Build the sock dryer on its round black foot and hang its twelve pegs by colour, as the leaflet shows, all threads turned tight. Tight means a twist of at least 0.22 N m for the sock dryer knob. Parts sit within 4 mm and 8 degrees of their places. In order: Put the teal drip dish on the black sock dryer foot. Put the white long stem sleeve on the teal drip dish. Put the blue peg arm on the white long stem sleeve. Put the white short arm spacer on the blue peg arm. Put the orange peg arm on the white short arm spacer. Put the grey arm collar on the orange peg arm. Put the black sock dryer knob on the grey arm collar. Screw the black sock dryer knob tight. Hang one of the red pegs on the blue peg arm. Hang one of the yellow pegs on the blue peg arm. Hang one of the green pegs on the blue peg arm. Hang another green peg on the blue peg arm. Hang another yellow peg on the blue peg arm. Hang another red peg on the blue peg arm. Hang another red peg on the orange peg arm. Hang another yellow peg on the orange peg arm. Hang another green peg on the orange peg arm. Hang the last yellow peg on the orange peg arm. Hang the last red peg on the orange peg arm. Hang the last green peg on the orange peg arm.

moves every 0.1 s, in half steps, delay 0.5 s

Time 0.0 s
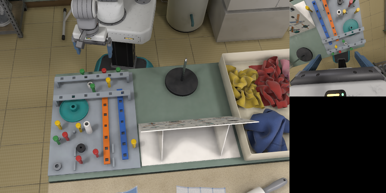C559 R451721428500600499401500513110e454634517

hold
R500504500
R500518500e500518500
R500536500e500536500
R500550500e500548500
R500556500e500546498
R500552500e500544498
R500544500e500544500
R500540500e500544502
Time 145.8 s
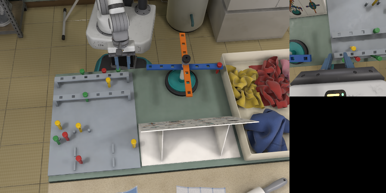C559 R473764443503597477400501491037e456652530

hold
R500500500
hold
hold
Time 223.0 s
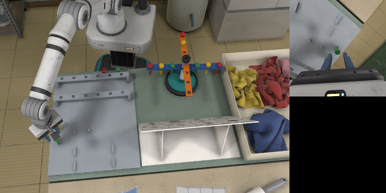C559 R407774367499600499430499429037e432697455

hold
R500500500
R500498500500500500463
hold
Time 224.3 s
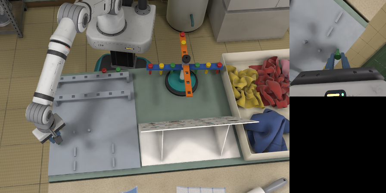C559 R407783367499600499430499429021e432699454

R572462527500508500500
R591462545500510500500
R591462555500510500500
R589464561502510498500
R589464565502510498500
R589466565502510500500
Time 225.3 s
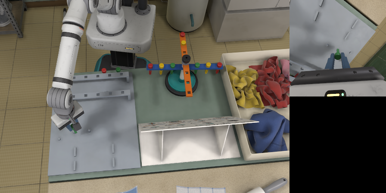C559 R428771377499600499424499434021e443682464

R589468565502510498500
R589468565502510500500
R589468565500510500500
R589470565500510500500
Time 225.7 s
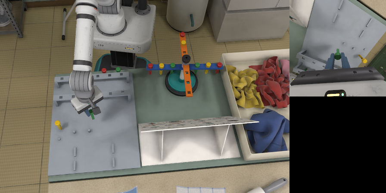C559 R444765389499600499420499439021e452671477

R589470565502510498500
R589472565502510498500
R589472565502510498500
R589472567500510500500
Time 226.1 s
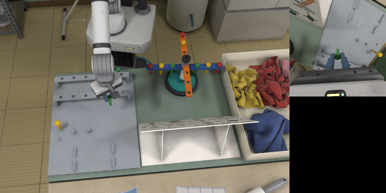C559 R465758403500600499416499446021e458663489

R589472567500510500500
R589474567500510498500
R589474565502510498500
R589476565502510498500
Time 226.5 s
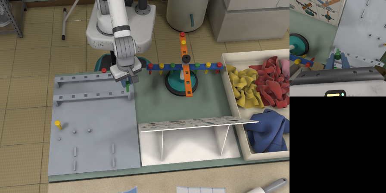C559 R483752416500600499412500452021e463659501

R591478567502510500500
R591478569500510500500
R591478567500508498500
R591480565500508498500
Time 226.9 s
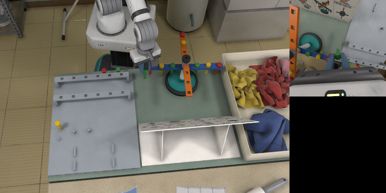C559 R501747430500600499409499459021e466656510

R589484565502510498500
R583488559502510498500
R571492549502508498500
R546502531
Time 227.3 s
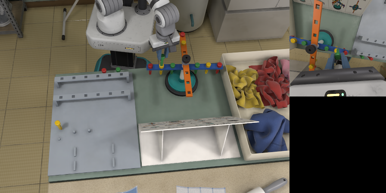C559 R517743442500600499407500464021e468655516

R524514516500502500500
R508512506
hold
hold
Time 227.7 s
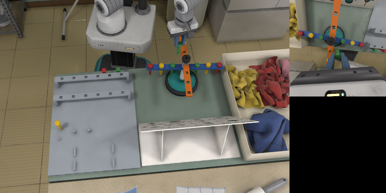C559 R537739457501600499404500472021e472655519

hold
hold
hold
hold
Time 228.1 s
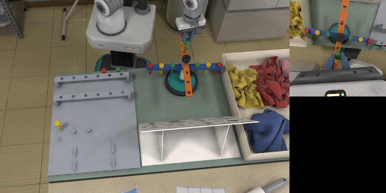C559 R544740461501600499404501474021e475656519

R498512500
R498522498
R498528498
R500528500
R500536502
R500544502
R500548500
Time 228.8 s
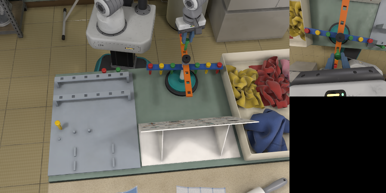C559 R544741461501600499404501474021e475656519

R500548500
R500538500
R500526500
hold
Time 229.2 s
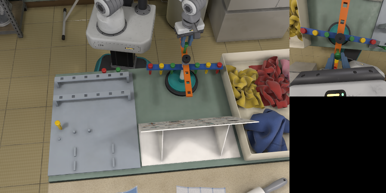C559 R544746461501600499404501474021e476656517

hold
R500500500
hold
hold
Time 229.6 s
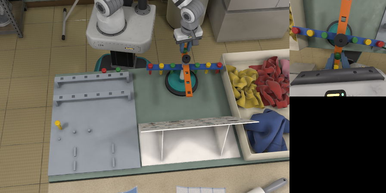C559 R544757461501600499404501474021e479657515

R500500500500500500511
hold
hold
hold
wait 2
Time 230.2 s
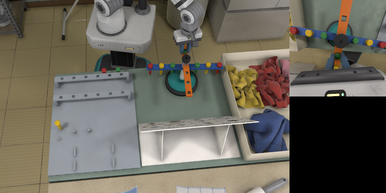C559 R544758461501600499404501474021e480657515

R500484500
R496468500
R476450496
R450446489500500500505
R422466473
R403494457
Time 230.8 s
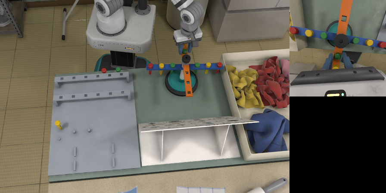C559 R544758461501600499404501474032e480658515

R399516447
R397524445
R397526447
R397526445
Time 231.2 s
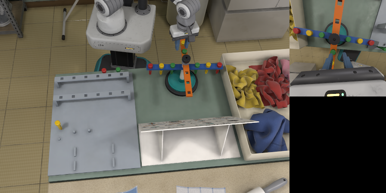C559 R537748460501600499404501474036e474656518

R399526445
R399528445
R399526443
R397524441
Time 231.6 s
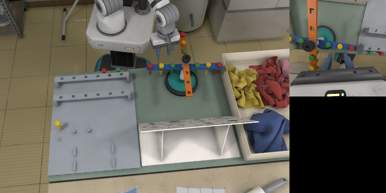C559 R516751449501600500404501474037e467654519

R397524441
R399524443
R399522441
R399522439
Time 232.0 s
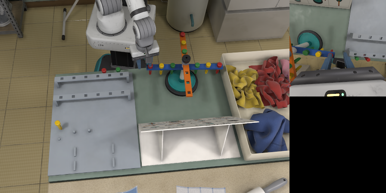C559 R496757439501600500404501474037e464655515

R399522439
R399520439
R399520439
R399520437
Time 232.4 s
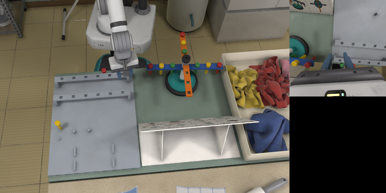C559 R475761427501600500404501474037e461656508

R401518437
R401516437
R401516437
R399516437
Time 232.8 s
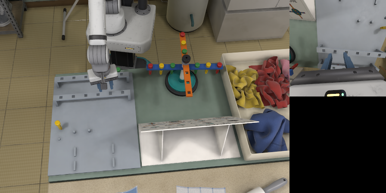C559 R457765417501600500404501474037e456660497

R401514435
R403510437
R411506441
R425504451
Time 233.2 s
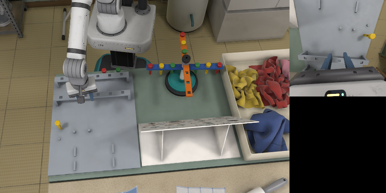C559 R435769403501600500404501474037e448666486

R454510469
R480518484
R494516496500500502500
hold
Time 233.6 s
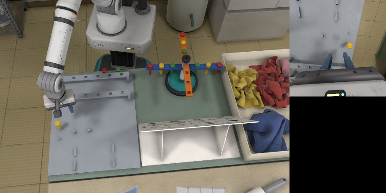C559 R415771390500600500404500474037e439675474

hold
hold
hold
R502510500
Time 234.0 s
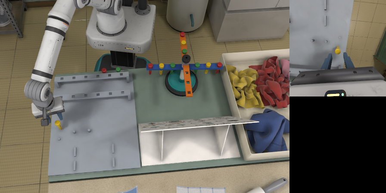C559 R406774384500600500404500474037e433682467

R502520500
R502532500
R500536500
R500532500
R500522500
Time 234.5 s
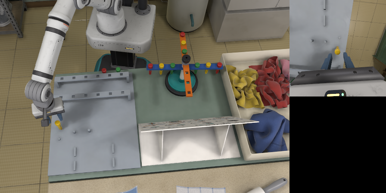C559 R406774384500600500404499474037e433682467

R500510500
hold
hold
R500500500500498500463
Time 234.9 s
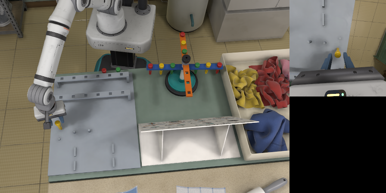C559 R406780384500600500404500474037e433684465

hold
hold
hold
hold
hold
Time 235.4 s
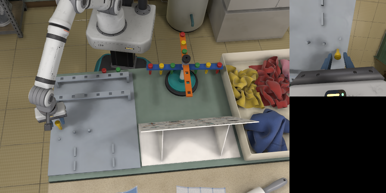C559 R406783384500600500404499473037e432685465

hold
hold
R504486502
R514474506
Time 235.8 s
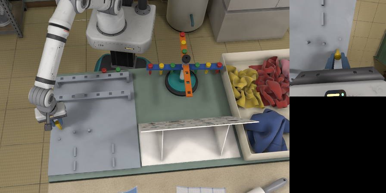C559 R406783384500600500404499473021e432685465

R546466513
R580468521
R602470525
R606470527
R604470529500498498500
R604468529
R606468529
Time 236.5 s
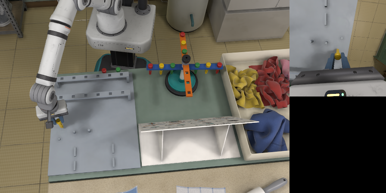C559 R408780385500600500404499473021e435682467

R606468527
R606468527500498500500
R604468527
R604466529
